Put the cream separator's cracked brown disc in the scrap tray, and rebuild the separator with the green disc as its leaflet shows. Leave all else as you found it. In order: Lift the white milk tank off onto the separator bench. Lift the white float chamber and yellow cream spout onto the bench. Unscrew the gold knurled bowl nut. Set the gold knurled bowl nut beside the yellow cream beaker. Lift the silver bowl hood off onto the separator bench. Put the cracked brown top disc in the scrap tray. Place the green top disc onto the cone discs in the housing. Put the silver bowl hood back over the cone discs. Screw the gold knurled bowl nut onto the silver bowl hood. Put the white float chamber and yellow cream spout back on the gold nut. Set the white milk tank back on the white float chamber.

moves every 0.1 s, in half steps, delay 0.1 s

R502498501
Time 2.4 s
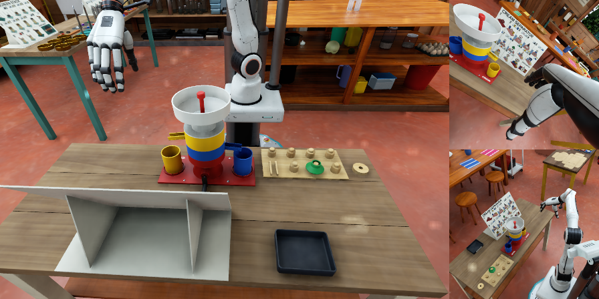C540 R415582445499600500496500400137t521485675i530648677m506649678r482650673l460647646e506516520

Rt500498500i500503499m500501500
Rt500488495i500514493m500508495r500504498l500501499
Rt497477488i500526483m500518488r500515491l499508495
Rt500470481i500530476m500528479r500526482l497520485
Rt504475480i500522477m500526478r500526479l496530474
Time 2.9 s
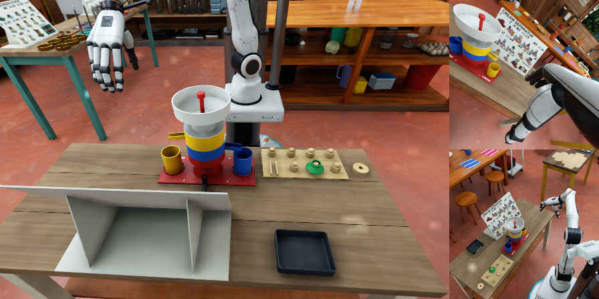C540 R415582445499600500496500400137t519468668i530667668m506662670r482659667l460650644e506516520

Rt504484485i500512486m500514486r500522480
Ri500505493m500508491r500511488
Rt498498497r500505493l499506493
Rr500501498l499505493
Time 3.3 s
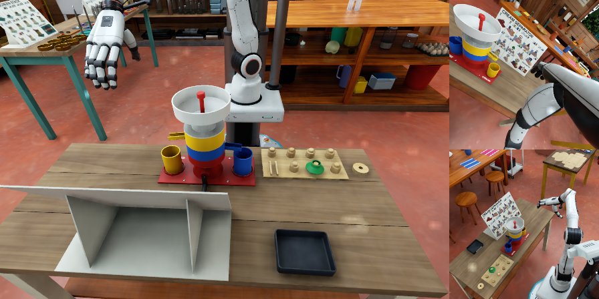C540 R415582445499600500496500400137t524447651i530684649m505682651r482685645l457675622e506516520

Rt498501498i500500501m500500501r500499501l500501498
R507498497t499507504i500494507m500494507r500494507l501497504
R515496490t500510509i500489511m500490511r500490511l503492510
R534492478t500504503i500497501m500498500r500494506l502496506
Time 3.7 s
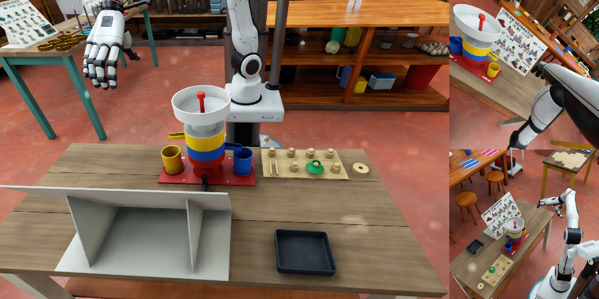C540 R415582445499600500496500400137t521451651i530681652m505681653r482682648l457676620e507516520

R553488466t500515509i500491504m500495501r500495504l501496505
R568484456t500502500i500498503m500497503r500498502
R579482449t500501503i500499503m500497504
R584480445i500501502m500499503
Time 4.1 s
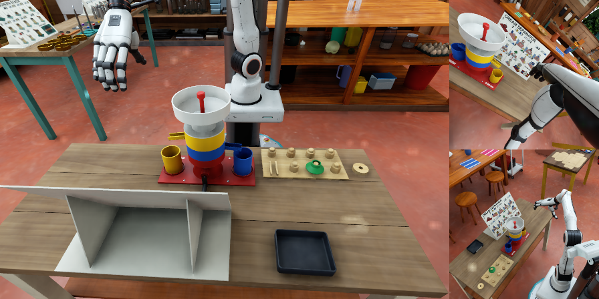C540 R427580437499600501496500400137t521460658i530674658m505675658r482675654l458671626e515515522

R587480444t500512508i500495501m500498500
R587480444498500499500t500501500i500499500m501500500
R584480445498502499500t500497498i500501500m500500501
R585480443t500493496
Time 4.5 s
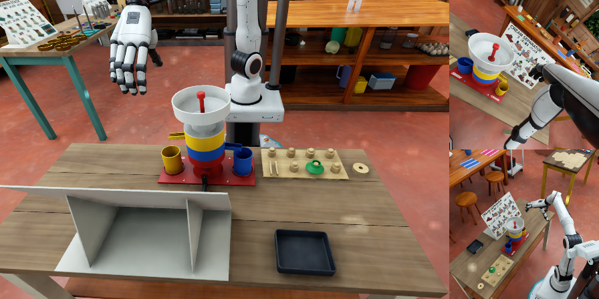C540 R446575424499600501495501400137t521463662i530672658m506674659r482675655l458671626e522514526

R587480444
R587482444
R585480443
R580482447
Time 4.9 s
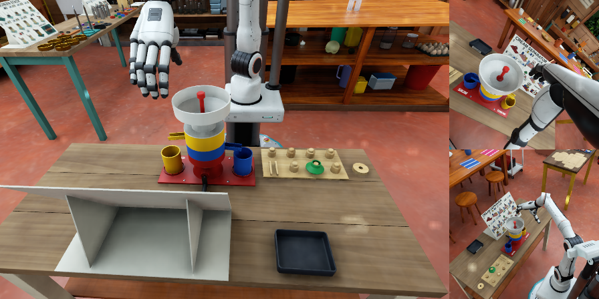C540 R465571411499600501495501400137t521458659i530674658m506675660r482675655l458671626e523514527

R572484452
R561486460
R550488467
R537490478
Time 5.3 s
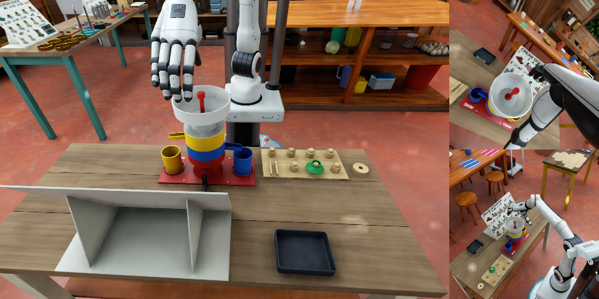C540 R480568401499600501495501400137t521458659i530674658m506675660r482675655l458671626e523514526

R522492487
R510496494
hold
hold
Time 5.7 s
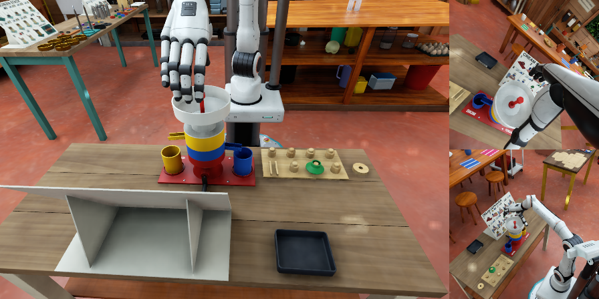C540 R484567398499600500495500400137t521458659i530674658m506675660r482675655l458671626e523514526

hold
hold
hold
R500498500500502500500
R499498502
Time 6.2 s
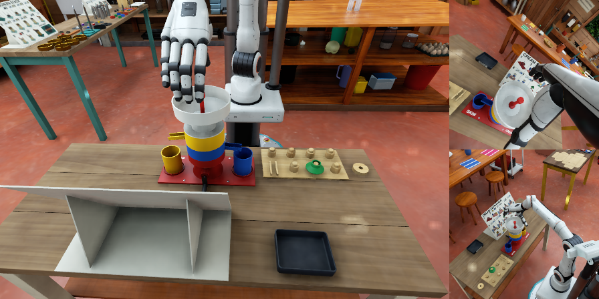C540 R484567398499600500495500400137t521458659i530674658m506675660r482675655l458671626e523514526

hold
hold
hold
R500506500
R499514497
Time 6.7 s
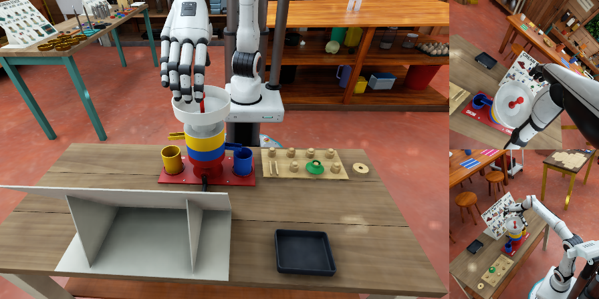C540 R484568398499600500494500400137t521458659i530674658m506675660r482675655l458671626e523514526

R499530495
R499540495
R499542497501500498500
R500534500
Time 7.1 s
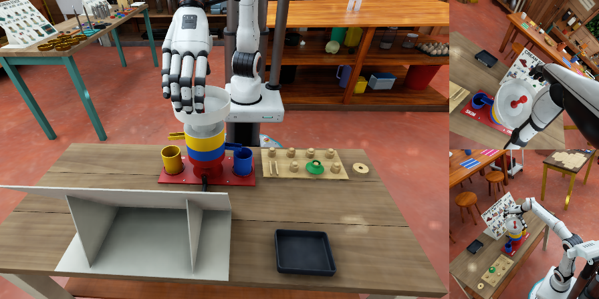C540 R484575397500600500494500400137t521458659i530674658m506675660r482675655l458671626e522514525

R499524502
R501514503
hold
hold
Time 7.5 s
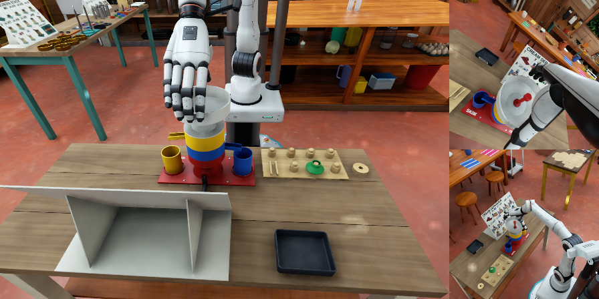C540 R484579397500600500494500400137t521458659i530674658m506675660r482675655l458671626e522514525

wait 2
Rt500506504i500494505m500494505r500494505l502494506
Rt500512508i500488510m500488510r500488510l502489510
Rt500512507i500487510m500487510r500488510l501488511
Ri500487509m500487509r500488509l500488509
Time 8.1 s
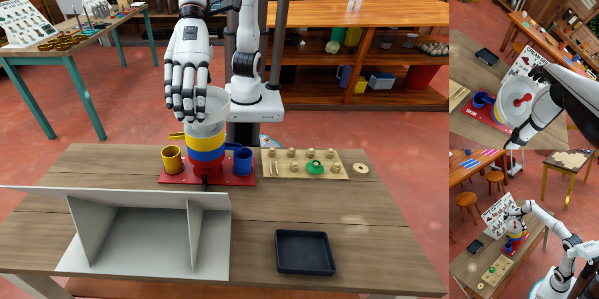C540 R484579397500600500494500400137t521466665i530666666m506666667r482667662l460663634e523514525

Rt500503502i500488508m500487508r500487508l500489508
Rt500502502i500501499m500495503r500487507l500489508
Rt500505503m500503497r500487504l500490507
Rt500509505m500505496r500490502l500495503
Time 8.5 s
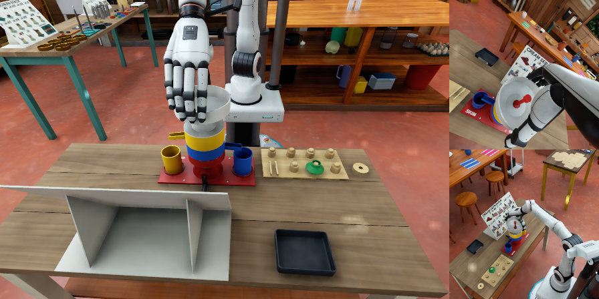C540 R484579397500600500494500400137t521473669i530658671m506655675r482651672l460649645e523514525

Rt500510506r500499500l501497502
Rt500511506l501500500
Rt500506501i500497502m500498501r500509497l500508495
Rt500512502i500493503m500496501
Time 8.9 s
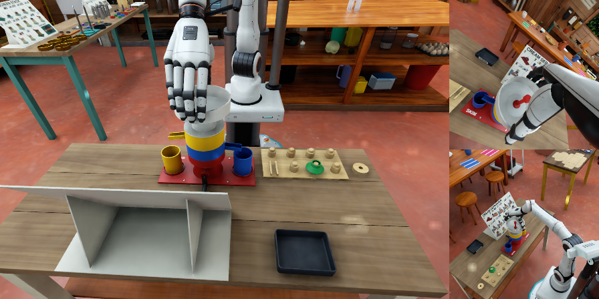C540 R484579397500600501494501400137t521480674i530662668m505660671r482651671l461644648e523514525

Rt500516502i500491503m500494501
Rr501500500
Rt500515503i500492503m500494502r501497501l500501499
Rm500493502
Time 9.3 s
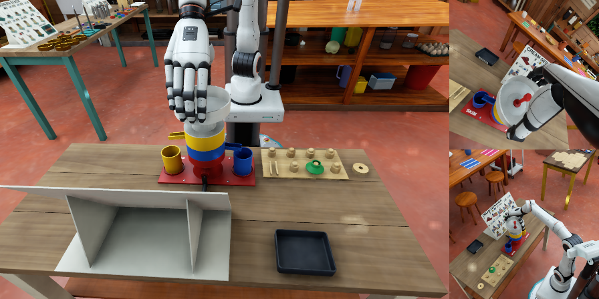C540 R484579397500600500494500400137t521485673i530659669m505659672r482655670l460651643e523514525

Rr500497501
hold
hold
R499490502
R502478501
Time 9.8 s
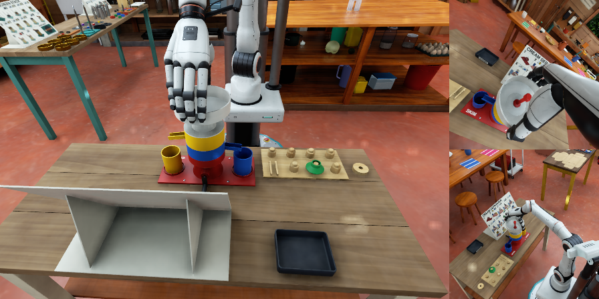C540 R484579397500600500494500400137t521485674i530659670m505658672r482654670l461648645e523514525

R511462497
R523456493
R545468483
R566488474
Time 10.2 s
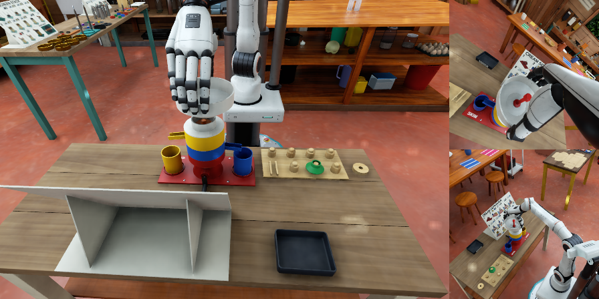C540 R490571395500600500494500400137t521485674i530659670m505658672r482654670l461648645e523514525

R585502467
R597508462
R601514460
R601520460
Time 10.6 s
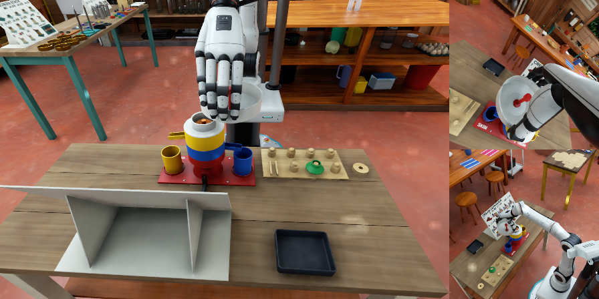C540 R510573386500600501494501400137t521485674i530659670m505658672r482654670l461648645e523514522

R597530462
R590540465
R586550465
R585554467
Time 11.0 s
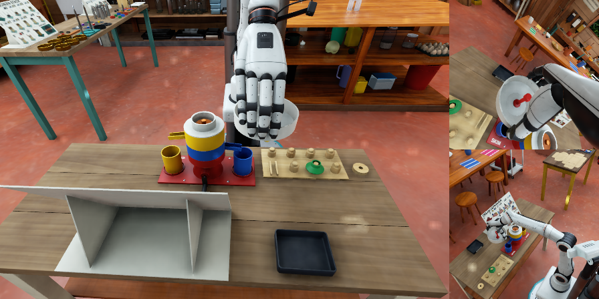C540 R530582377500600501494501400137t521485674i530659670m505658672r482654670l461648645e524515514

R585558467
R585558467
R585558467
R582558467497500501500t500515503i499493502m500494501
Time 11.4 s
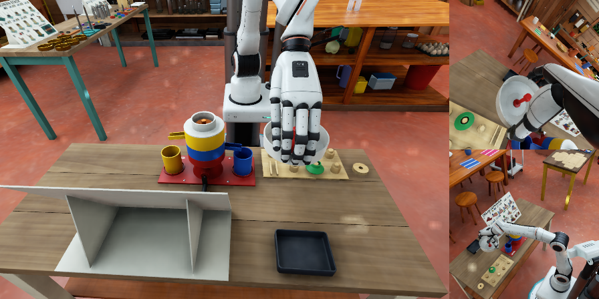C540 R550595370500600501494501400137t521485674i530659670m505658672r482654670l461648645e528517504

R582558467
R583556466
R583558466
R583556466
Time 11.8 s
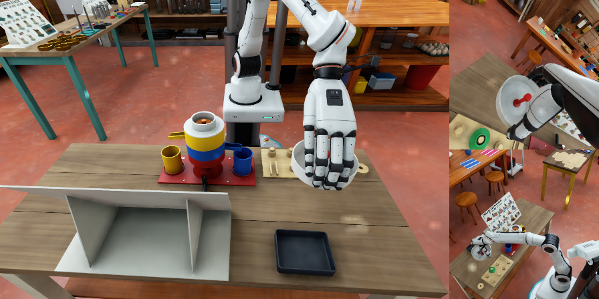C540 R569609362499600501494501400137t521485674i530659670m505658672r482654670l461648645e535522492

R582556467
R577554469
R565552473
R550550478
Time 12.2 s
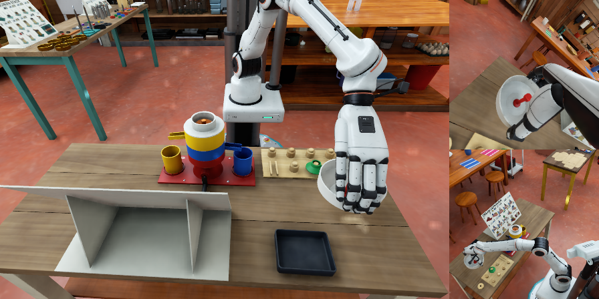C540 R586621355499600501494501400137t521485674i530659670m505658672r482654670l461648645e544530481

R525546489
R505542496
R496530500
R497518501
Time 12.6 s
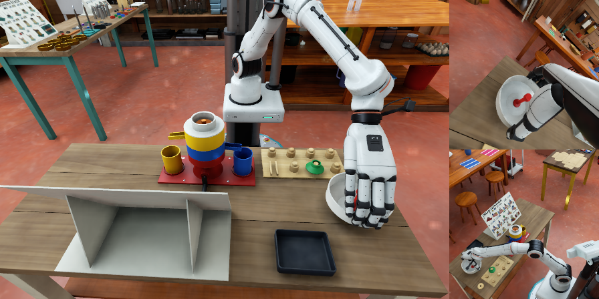C540 R590631353499600501495501400137t522485674i530659670m505658672r482654670l461648645e546534477

R496504502
R496500502
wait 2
Rt499508502i500497502m500497501r501500500l499502499
R499498502t499500500i500500501m500500501r500500501l500501500
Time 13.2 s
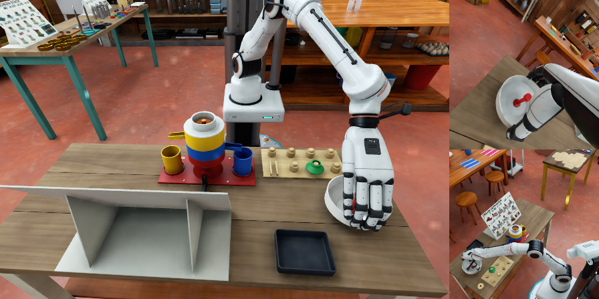C540 R590632353500600500495500400137t522485674i530659670m505658672r482654670l461648645e546534477

R499496502t500499499i500501499m500501499r500501499
R499494502t500498499i500501498m500501498r500502499l500501499
R499484502t500498499i500502498m500502498r500503498l500502499
R497470501t500497498i500503497m500503497r500503498l500503498
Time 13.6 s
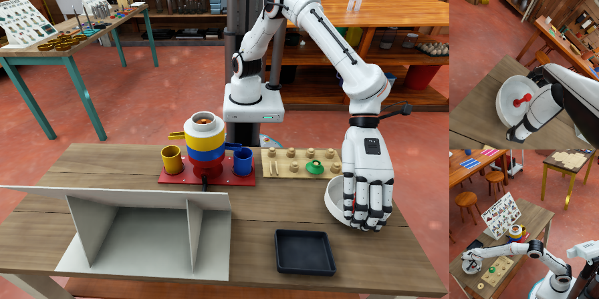C540 R590631353500600500495500400137t521483673i530661668m505660671r482655670l461649644e546533477

R496448502t500490495i500509493m500509494r500513491l500511492
R492432505t500482492i500512491m500510493r500510491l500513489
R478430510t503484493i500509494r500510492
R457442518t501490495i500502499r500506495
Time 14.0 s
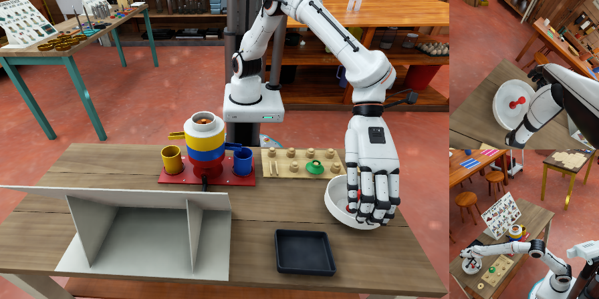C540 R589619354500600500495500400137t522468667i530672660m505670664r482666661l461659637e544530481

R432458529t498496497i500498502l499505495
R414466535t498498498
R403470538l499505495
R402472540
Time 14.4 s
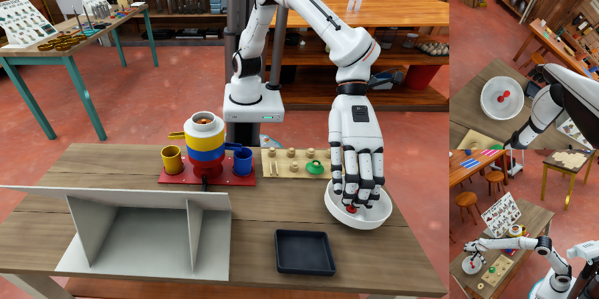C540 R573611360500600499495499400137t521461662i530671661m505671663r482671657l461661636e535523491

R404472541l499505495
R405472539
R402472540l499505495
R402474540
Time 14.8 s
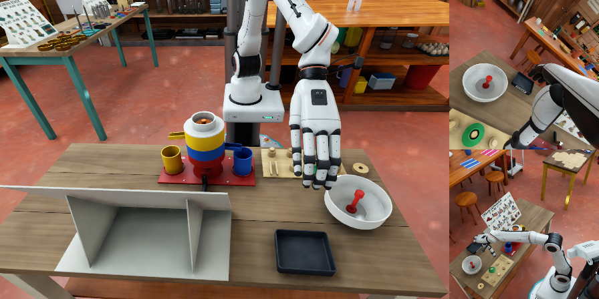C540 R552605368500600499495499400137t522461662i530671661m505671663r482672657l461662635e528518503

R404472541502500501500l499505495
R404472541
R405472539l499505495
R403472538502500501500
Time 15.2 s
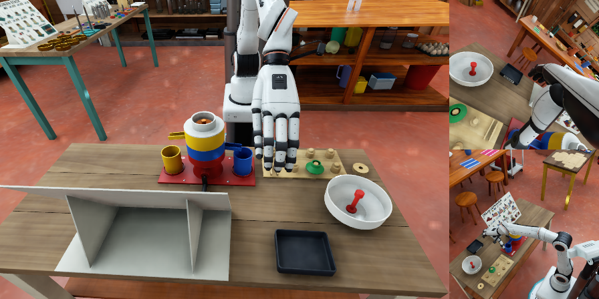C540 R533600376500600499495499400137t521461662i530671661m505671663r482672657l461663634e524516512

R405472539l499505495
R405472539
R403472538
R406474537
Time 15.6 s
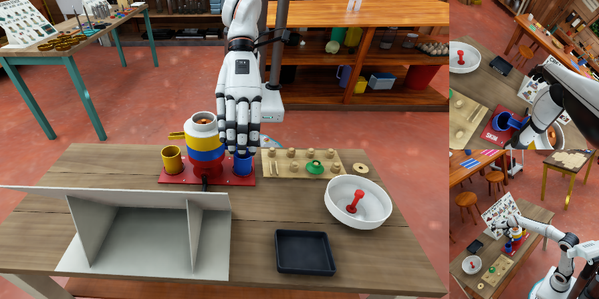C540 R512594384500600499495499400137t521461662i530671661m505671663r482672657l461664633e523514520

R409474536
R418476533502500501500
R433480527
R448484520
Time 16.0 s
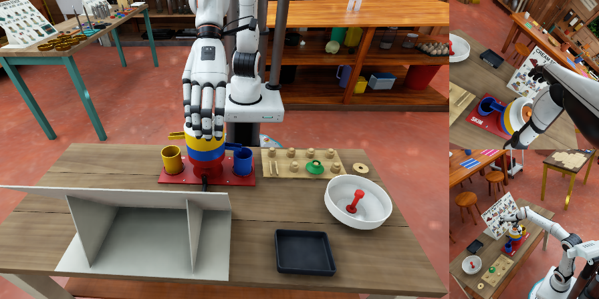C540 R490588393500600499495499400137t521461662i530671661m505671663r482672657l461664633e522514524

R466490515
R479494508
hold
R499498502
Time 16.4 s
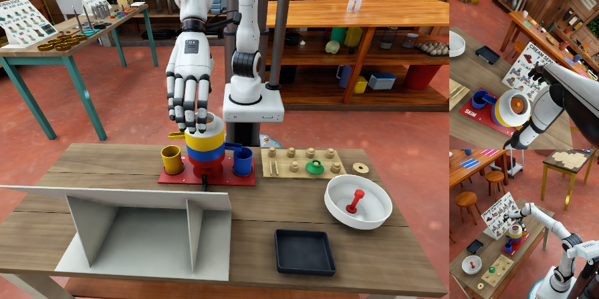C540 R484586395500600500495500400137t521461662i530671661m505671663r482672657l461664633e522514524

hold
hold
hold
R499510502t500506503i500495505m500494505r500495504l500492506
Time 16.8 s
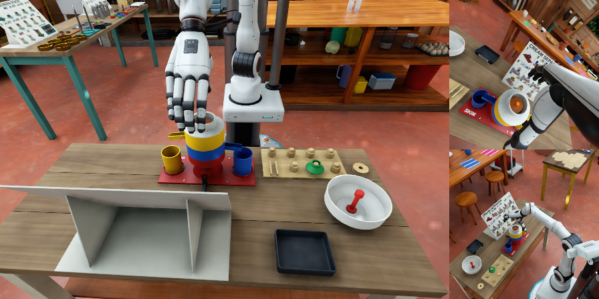C540 R484586395500600500495500400137t521461662i530671661m505671663r482672657l461664633e522514524

R499526502t500511507i500489509m500488509r500490509l500488510
R501548503t500512507i500487509m500487509r500489509l499494505
R501562503t500509505i500487509m500488508r500488508l499497502
R501562503t500504502i500494504m500495503r500494504
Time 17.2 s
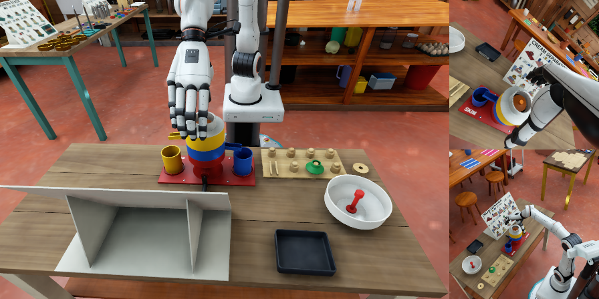C540 R484596396500600500495500400137t521473669i530658672m505657673r482659667l460654641e522514523

R501552503t500503501i500495502m500496502r500495503
R501536503t500502501m500499500
R499522502t500501499i500496501m500497501
R499508502t500500501i500500501m500500501
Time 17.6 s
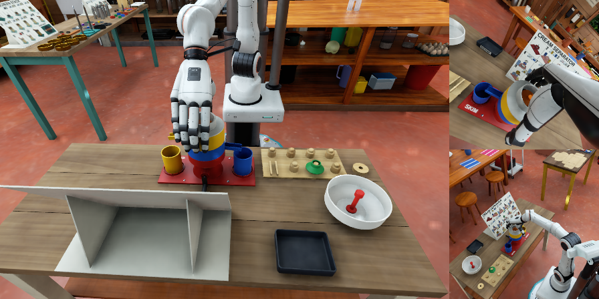C540 R484605396500600500495500400137t521477671i530653674m505654675r482655670l460652643e521514521

R501502503t500501501i500502500m500501500
Rt500509503i500499500m500499500
Rt500503502i500500499m501500500
Ri500497502m500497502r500498501l500497502
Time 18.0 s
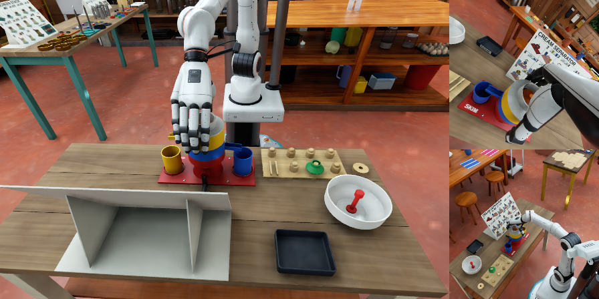C540 R484605396500600500495500400137t521482673i530652674m506653675r482655670l460652643e521514521

Rt500503503i500493504m500492503r500492503l500493505
Rt500510504i500489504m500488502r500489502l500491506
Rt500513503i500487502m500488501r500490501l500491505
Rt500511502m500489500r500490500l500491504
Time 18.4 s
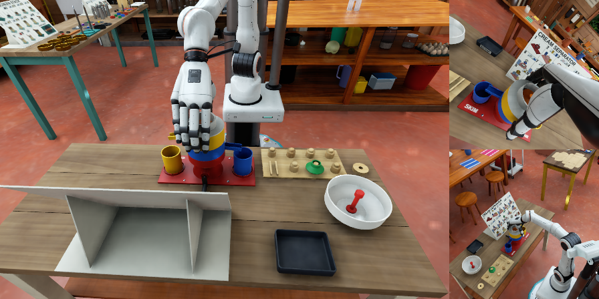C540 R484605396500600500495500400131t521489677i530641679m506642678r482644672l460642649e521514521

Rt500509500i500504500m500488500r500488500l500497502
Rt500510500m500488500r500487500
Rt500510500m500501500r500487500l500502499
Rt500502501i500496501m500501500r500502500l501499501
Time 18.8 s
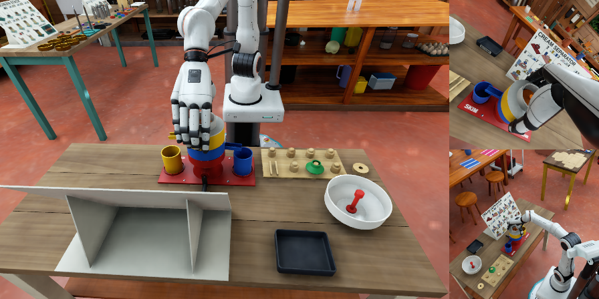C540 R484605396500600500495500400120t522498676i530645678m506633678r483628672l460639650e521514521

Rt500512502i500491502m500497500l501497502
Rt500521502i499487503m500493500
Rt501527502i499488503m500493500
Ri499489502
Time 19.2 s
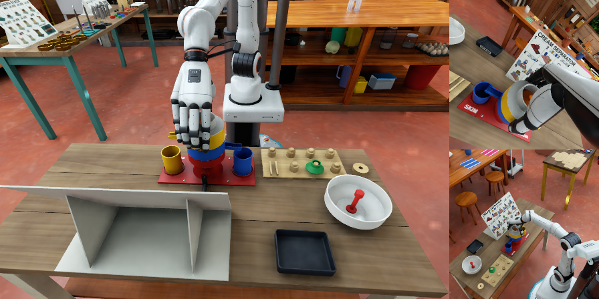C540 R484605396500600500495500400118t521498677i530641679m505632678r482634672l461635652e521514521

hold
Rt501526501
Ri499488502
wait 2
R499492502
R499480502
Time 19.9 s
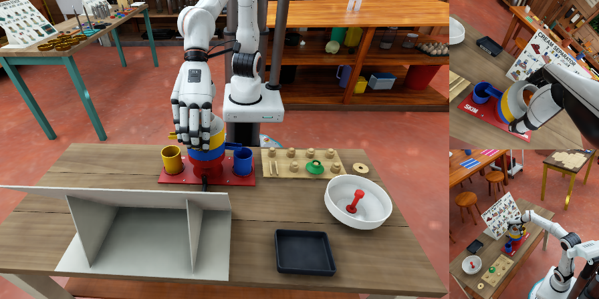C540 R484605396500600500495500400118t521499677i530642679m505632678r482634672l461634652e521514521

R499456502
R499438502
R495430501
R485432502
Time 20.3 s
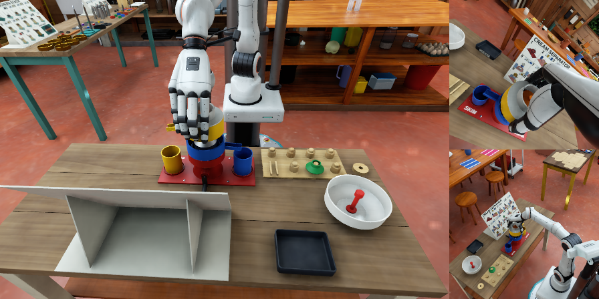C540 R483594396500600500495500400118t521498677i530641679m505632678r482634672l461634652e522514523

R465452505
R443476506
R420502509
R405514511
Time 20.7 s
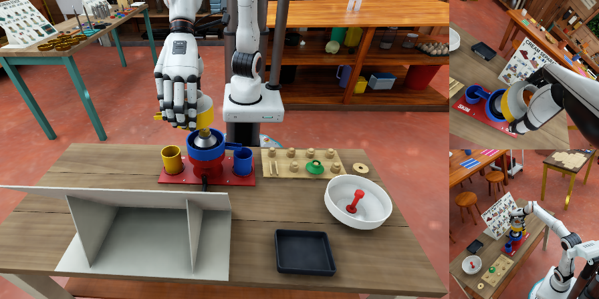C540 R471588397500600500495500400118t521498677i530641679m505632678r482634672l461634652e520515520

R401528511
R403536510
R408546510
R408552510
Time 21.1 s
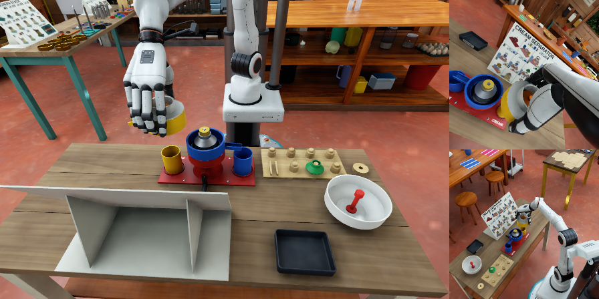C540 R450596399500600500495500400118t521498677i530641679m505632678r482634672l461634652e511516512

R411556510
R412554511
R412556511t503526502i499490502
R413554509
